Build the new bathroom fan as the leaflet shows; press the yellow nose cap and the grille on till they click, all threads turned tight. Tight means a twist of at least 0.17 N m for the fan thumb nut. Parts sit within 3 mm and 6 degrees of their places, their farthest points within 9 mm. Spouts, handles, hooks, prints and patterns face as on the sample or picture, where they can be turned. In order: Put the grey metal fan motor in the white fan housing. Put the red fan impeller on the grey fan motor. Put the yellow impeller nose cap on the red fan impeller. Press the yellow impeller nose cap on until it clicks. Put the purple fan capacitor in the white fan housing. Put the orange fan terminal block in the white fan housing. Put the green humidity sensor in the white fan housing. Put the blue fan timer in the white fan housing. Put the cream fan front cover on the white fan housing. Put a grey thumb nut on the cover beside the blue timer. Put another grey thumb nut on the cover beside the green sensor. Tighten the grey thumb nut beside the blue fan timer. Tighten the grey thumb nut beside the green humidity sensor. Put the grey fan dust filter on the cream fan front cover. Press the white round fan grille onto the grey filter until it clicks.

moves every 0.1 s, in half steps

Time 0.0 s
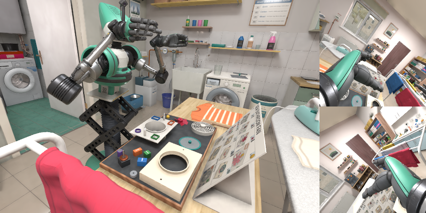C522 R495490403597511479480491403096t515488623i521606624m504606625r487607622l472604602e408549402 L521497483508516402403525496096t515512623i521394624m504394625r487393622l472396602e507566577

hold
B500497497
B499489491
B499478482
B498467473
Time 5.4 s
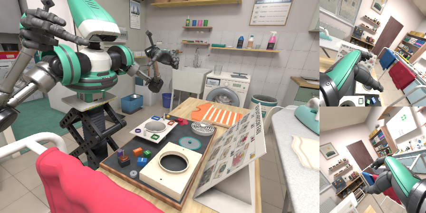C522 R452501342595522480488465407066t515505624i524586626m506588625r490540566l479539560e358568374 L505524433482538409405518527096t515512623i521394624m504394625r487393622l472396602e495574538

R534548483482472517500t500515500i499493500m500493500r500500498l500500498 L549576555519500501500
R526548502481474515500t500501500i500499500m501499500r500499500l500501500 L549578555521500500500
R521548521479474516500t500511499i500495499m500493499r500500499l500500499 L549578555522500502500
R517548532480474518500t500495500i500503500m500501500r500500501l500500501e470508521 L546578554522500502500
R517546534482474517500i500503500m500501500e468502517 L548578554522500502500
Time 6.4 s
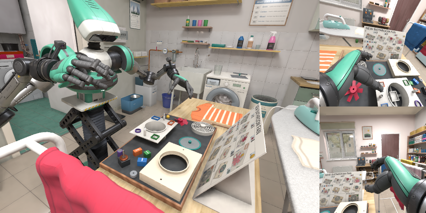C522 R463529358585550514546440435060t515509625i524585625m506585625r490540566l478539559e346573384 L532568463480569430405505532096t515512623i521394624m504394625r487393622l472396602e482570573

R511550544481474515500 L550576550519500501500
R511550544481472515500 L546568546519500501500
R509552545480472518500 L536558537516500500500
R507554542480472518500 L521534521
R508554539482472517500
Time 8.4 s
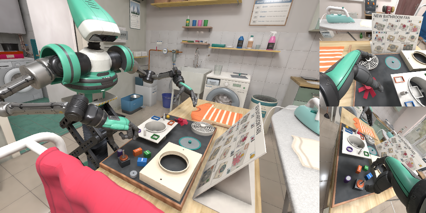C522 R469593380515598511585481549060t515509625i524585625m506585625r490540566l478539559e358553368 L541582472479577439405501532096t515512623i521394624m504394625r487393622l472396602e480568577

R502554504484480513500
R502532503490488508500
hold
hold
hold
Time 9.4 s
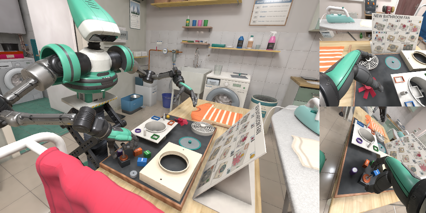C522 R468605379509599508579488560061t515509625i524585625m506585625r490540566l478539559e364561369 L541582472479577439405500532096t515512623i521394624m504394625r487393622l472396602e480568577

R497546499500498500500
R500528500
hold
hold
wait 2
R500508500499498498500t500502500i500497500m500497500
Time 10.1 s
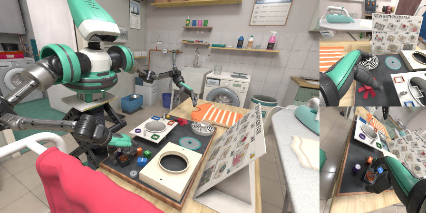C522 R468610379509599508579488560061t515509625i524585625m506585625r490540566l478539559e364563370 L541582472479577439405501533096t515512623i521394624m504394625r487393622l472396602e480568577

R500516500t500508500i500492500m500492500
Rt500511500i500488500m500488500
R501502502t500511500i500488500m500488500
Rt500510500i500489500m500489500
Rt500508500i500495500m500495500
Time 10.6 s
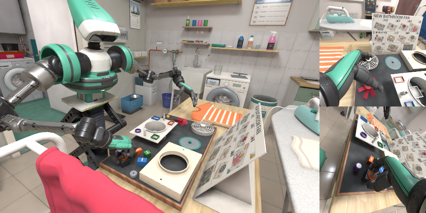C522 R468612379510599508578488561036t515520625i524572626m506572626r490540566l478539559e364564370 L541582472479577439405500532096t515512623i521394624m504394625r487393622l472396602e480568577

Rt500502499i500498499m500499499
Rt501511497i499495498m500495498r500500498l501500498
Rt502519494i499490497m500491496r500500497
Rt502522494i499489497m500489496l501500497
Rt501522494i499488497m499488496r500500497
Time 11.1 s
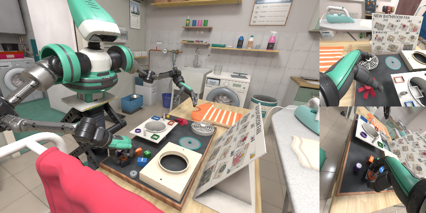C522 R468612379510599508578488561033t516522624i524571625m507571625r490540563l479539557e364564370 L542582472479577439405500533096t515512623i521394624m504394625r487393622l472396602e480568577

Rr500500497l501500497
Rr500500497
Rm500489497r500500497l500500498
Rt502522494r500500497l500500498
hold
Rr500501498l500501498
R499498498
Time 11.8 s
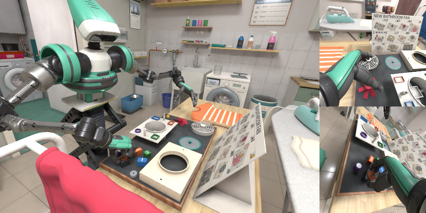C522 R468612379510599508578488561033t515522624i524570625m507570625r491540558l479540552e364564370 L541582472479577439405500533096t515512623i521394624m504394625r487393622l472396602e480568577

hold
Rr499501499l500501499
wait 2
R499462503500508500500r500501499l500501499
R500426504500518500500
R506408515500528500500
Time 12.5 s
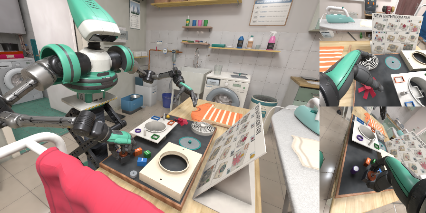C522 R468605379510599507582488556033t515522624i524570625m507570625r490542556l478542551e362560369 L542582472479577439405500533096t515512623i521394624m504394625r487393622l472396602e480568577

R515404531500536500500
R525412550500540500500
R534428566500540500500
R541446578502540499500
R546460587502540499500
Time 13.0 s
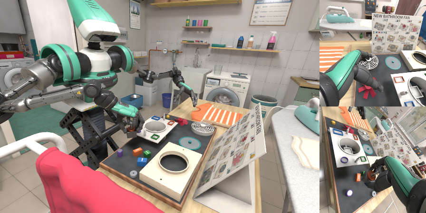C522 R475584393511599502596488524033t515522624i524570625m507570625r490542556l478542551e367558367 L541582472479577439405500532096t515512623i521394624m504394625r487393622l472396602e480568577

R549474592502540499500
R550482591500542500500
R551490593500542500500
R551500593501542497500
R549516589499540498500
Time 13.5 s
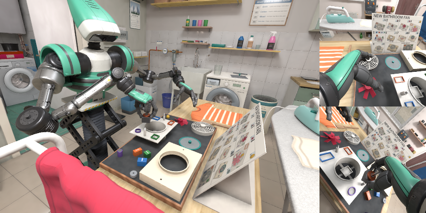C522 R489581418512599498598488485033t515522624i524570625m507570625r490542556l478542551e399573375 L542582472479577439405500532096t515512623i521394624m504394625r487393622l472396602e480568577

R546532584500540500500
R535556567500540500500
R524578548499538498500e536530553
R513584523499526498500
R503574505500512500500
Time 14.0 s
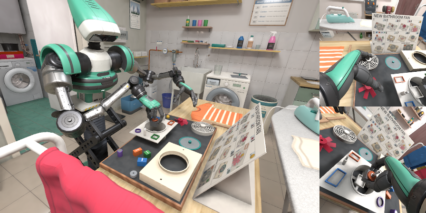C522 R498597434510599494588488454033t515522624i524570625m507570625r490542556l478542551e415582391 L542582473479577439405500532096t515512623i521394624m504394625r487393622l472396602e480568577

R497542499
R497512499
hold
hold
R500500500
R500506500502502499500
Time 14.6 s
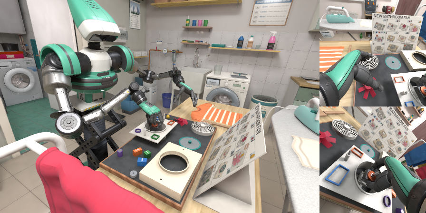C522 R498603434510599494587488452033t515522624i524570625m507570625r490542556l478542551e412584391 L542582472479577439405500532096t515512623i521394624m504394625r487393622l472396602e480568577

R500510500
R498510501
R498508501499502498500
R500508500
R500508500
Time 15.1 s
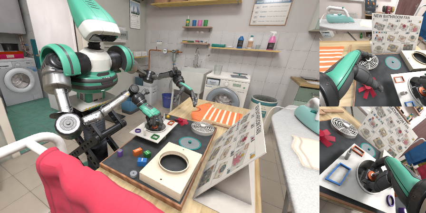C522 R498606434511599494586487451033t515522624i524570625m507570625r490542556l478542551e411585392 L542582472479577439405500533096t515512623i521394624m504394625r487393622l472396602e480568577

R500510500t503522494i499489498m499489496r500501499
R500510500
R500510500
R500498500
hold
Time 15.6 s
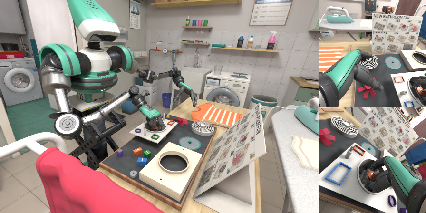C522 R498608434511599494586487451033t516522624i524571625m506570625r490543556l478542550e411585392 L541582472480577439405501533096t515512623i521394624m504394625r487393622l472396602e480568577

R500498500
hold
hold
hold
hold
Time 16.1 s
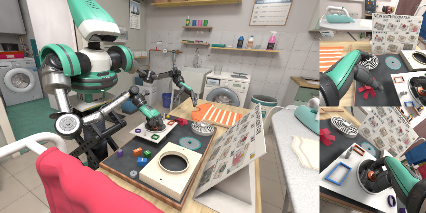C522 R498608434511599494586487451033t516522624i524571625m506570625r490543556l478542550e411585392 L541582472479577439405500533096t515512623i521394624m504394625r487393622l472396602e480568577

R502500499
R503500501
R502500504
R497500504
R495500503
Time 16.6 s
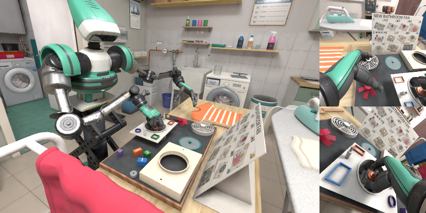C522 R498608434511599494586487451033t516522624i524571625m506570625r490543556l478542550e411585392 L542582472479577439405500533096t515512623i521394624m504394625r487393622l472396602e480568577

R494500501
R496500497t501521495i498488497m500488496
R497500495
R502500495
R504500495
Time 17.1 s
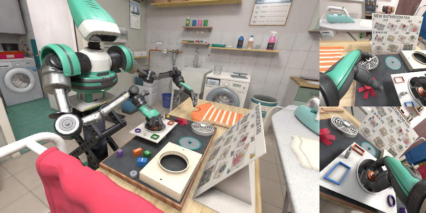C522 R497608434511599494586487451033t516522624i523570625m507570625r490543556l478542550e410585392 L541582472479577439405501532096t515512623i521394624m504394625r487393622l472396602e480568577

R506500499
R505500502
hold
R501498502500500500500t500523494m499490496
hold
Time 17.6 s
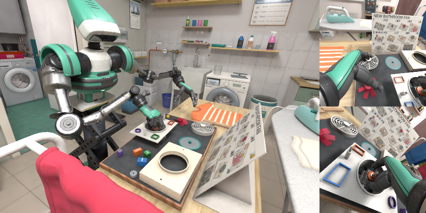C522 R498608434511599494586488451033t516521624i523570625m506569625r490543556l478542550e411585392 L542582472479577439405500533096t515512623i521394624m504394625r487393622l472396602e480568577

hold
R498498501
R498504501
R499508498
R499510498
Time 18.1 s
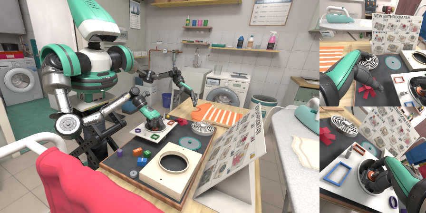C522 R498609434511599494586488451033t515521624i523570625m506570625r490543556l478542550e411586392 L542582472479577439405500532096t515512623i521394624m504394625r487393622l472396602e480568577

R500510500
R500510500
R500508500
R498508501
R500498500
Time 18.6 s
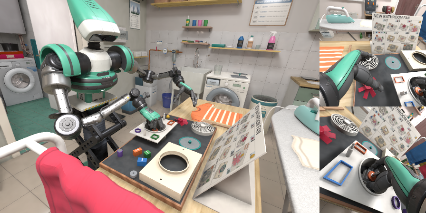C522 R498611434511599494586487451033t515522624i523570625m506570625r490543556l478542550e410586392 L541582472479577439405501533096t515512623i521394624m504394625r487393622l472396602e480568577

hold
R500498500
hold
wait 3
Li499500500m500505500r500501500
Li497500500m500529496r500518501l500505503
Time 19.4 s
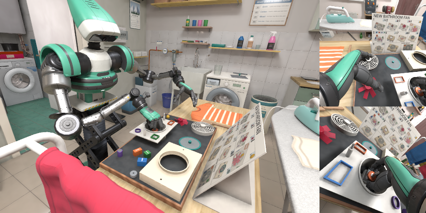C522 R498611434511599494586488451033t514522624i523570625m506570625r490543556l478542550e410586392 L542582472479577439405500533096t515512623i521394624m504395625r487393622l472396602e480568577

Li496500500m501554477r500547490l503533506
Rt503523494 Li495500500m502553460r502563461l507560489
Lm502533455r503546449l507559460
Lm501511470r502520459l503532456
Lr501503482l501506468
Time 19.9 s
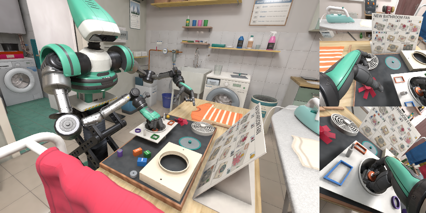C522 R498611434511599494586488451033t515522624i523570625m506570625r490543556l478542550e410586392 L542582472479577439405500532072t515512623i515395624m506456578r490460575l478463573e480568577

Lr500501496l500499491
Lr500500498l501500498
Lr500499496l501500497
Ll500499497
Lr500500498
Lr500500499l500500499
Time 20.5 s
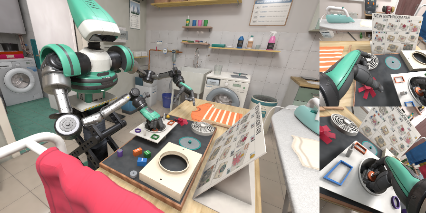C522 R498611434511599494586488451033t515522624i523570625m506570625r490543556l478542550e410586392 L542582472479577439405500533072t515512623i515395624m506456575r490460566l479461559e480568577

hold
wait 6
R498500501t501512498i500494499m500495499 L499524510507506496500t500495502i500511502
Rt500501500i500499500m500499500 L497550520515510494500t500489502i500517502
Rt500499500i500501500m500501500 L496562523518512492500t500489501i500516501
Rt500498500i500502500m500501500 L496564523520512491500t500488500i500511500
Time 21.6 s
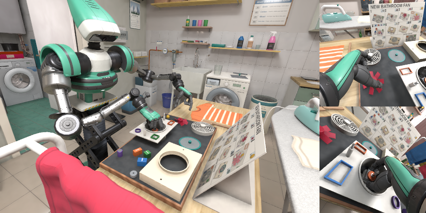C522 R498611434511599494586488451036t515520624i523572626m506572625r490543556l478542550e410586392 L541593477479584449408501539053t515501625i515411626m506456575r490460566l479461559e479568578

Rt500498500i500502500m500502500 L495566521520512491500t500490500i500504500
R500498500t500497500i500502500m500502500 L495564516518512490500t500489500i500504500
R500494500i500502500m500503500 L495556507514510492500t500491500i500512499m500500498r500500499l500500499
R500484500i500502500r500499502l500499501 L496544500510508497500t500500499i500501500m500500499r500500499l501500500
R500458500i500502500l501497503 L497526499505504497500t500501500i500501500r499500500l500500501
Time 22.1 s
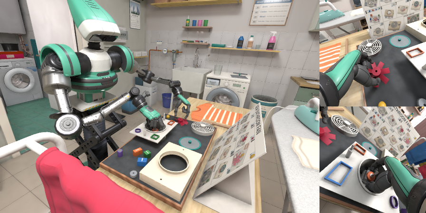C522 R498608434511599494586488451043t515517624i524575626m506575625r490542556l478541551e410586392 L540608480480591463412500548038t515491624i515420625m506456574r490460566l479461559e478569578

R499430498502500499500m500501500r500499505l500499504 Lt499500500i500495500m500500501r500500501l500500501
R497412486510502497500t500501500r500499504l501498504 Lt500498500
R492410465518504492500r500499507l500499505e493482474 Lt500498500i500499500
R487426439525504488500e461486458
R483446416531504485500r500499504l500500503
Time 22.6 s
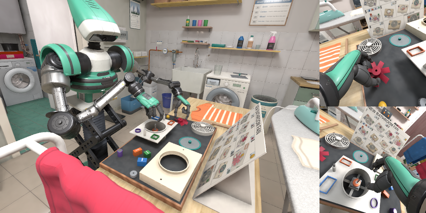C522 R497587425518598509584489447043t515518624i524576626m506576625r490541564l478539558e409582387 L540608480481591463412501548038t515490624i515417625m506456574r490460567l478461560e478569578

R478466402532506487500r500500502l501500502
R478480398532506487500
R479490395531506485500
R480494394531506485500
R479496393532506487500
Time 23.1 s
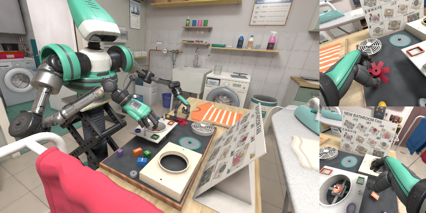C522 R491583397531588536580496440043t515518624i524576626m506576625r490540566l479539559e384580378 L540608480481591463412501548038t515490624i515417625m506456574r490460567l478461560e478569578

R479498395529506486500
R481496408525506488500
R485496424522504490500
R492498456512502493500
R497500486
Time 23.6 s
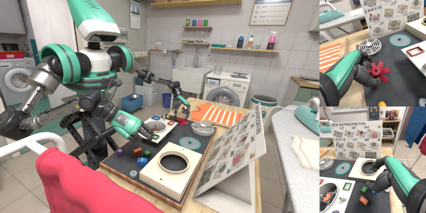C522 R488582379540577550578500437043t515518624i524576626m506576625r490540566l479539559e371577377 L540608480481591463412501548038t515490624i515417625m506456574r490460567l478461560e478569578

hold
hold
hold
hold
R501502502
hold
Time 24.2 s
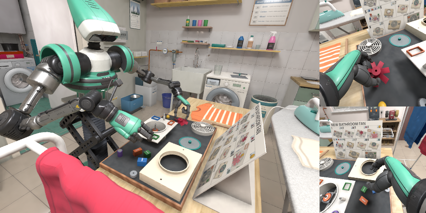C522 R488582379540577550578500437043t515518624i524576626m506576625r490540566l479539559e370577377 L540608480481591463412501548038t515490624i515417625m506456574r490460567l478461560e478569578

hold
hold
L498516496501500502500t500495500i500506500
L497530495t500489500i500511500
L498522496t500489500i500512500
Lt500490500i500512500
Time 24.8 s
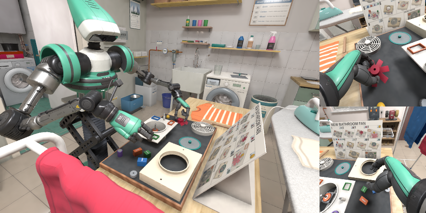C522 R488582379540577550578500437043t515518624i524576626m506576625r490540566l479539559e371577377 L540612479480591463412500548025t515481625i515426625m506456574r490460567l478461560e477571577

Lt500490500i500505500
Lt500496500i500505500
L500500500t500499499i500504499r500500499
Lt500494498i501512497m500500498r500500498l500500498
Lt501487496i502517495m500500497r500500497l501500497
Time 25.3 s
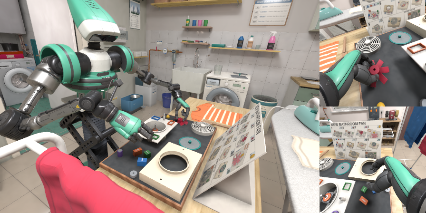C522 R488582379540577550578500437043t515518624i524576626m506576625r490540566l479539559e371577377 L540613479480591463412500548018t515477624i515433625m506456573r490460565l478461559e477571577

Lt501483496i502517495m500500497r500500497
L498494501t501482496m500500497r500500497l501499497
L498464501m500500497r500500497
L498430496500498500500m500500497r500500497l501500498
L491410489500496500500m500500497r500500497l500500498
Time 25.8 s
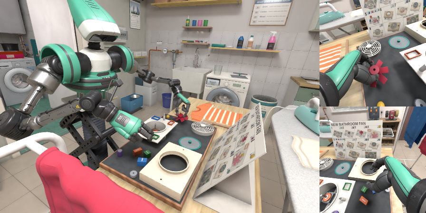C522 R488582379540577550578500437043t515518624i524576626m506576625r490540566l479539559e371577377 L539602479481591463412500547017t515477624i515434625m506456569r490460561l479460555e478569578

R498500501 L478404478500494500500
L463412461500494500500m500500497r500499497l500500498
L450426447500494500500
L441444434500494500500m500500497r500499498l500499498
L435458428500494500500
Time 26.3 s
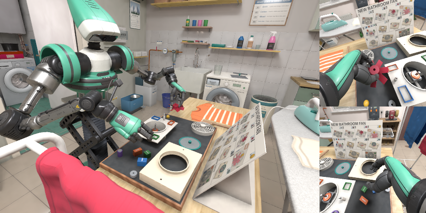C522 R488582379540577550578500437043t515518624i524576626m506576625r490540566l479539559e370577377 L527583465483591462409501541017t515477624i515434625m506456565r490459558l479460552e485569571

L431472424500494500500m500499498r499499499
L430480422501494502500
L429486421499496503500r500499499l500499499
L429494421498496501500
L431514424500494500500
